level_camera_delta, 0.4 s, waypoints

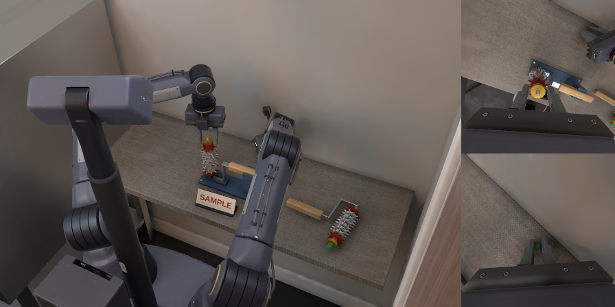R 66 1175 1237, -19 87 46, 93 0 38, 14. L -115 1012 1115, 0 100 0, 98 0 -17, 38. Base. Camera 1192, -3 69 72, 100 4 0

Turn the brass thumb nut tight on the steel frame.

R500500500500500500486 L500499500500386500500 B500500500
